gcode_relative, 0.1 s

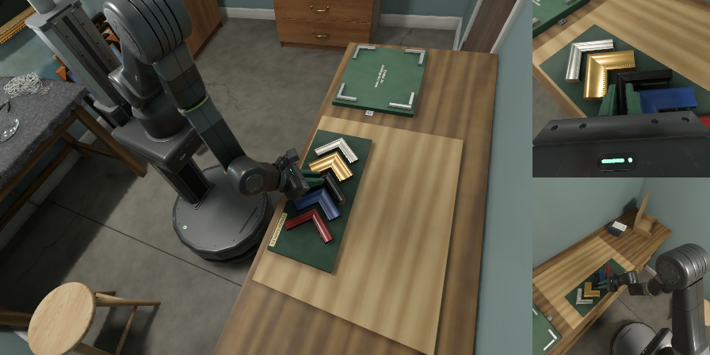R 614 40 903, 46 63 -63, 80 -59 0, 15. Base. Camera 834 -325 1599, -42 36 -83, 83 53 -19

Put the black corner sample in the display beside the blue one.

G91 G1 X0.1 Y-0.3 Z-2.0 A0.0 B0.0 C0.0 S0.0
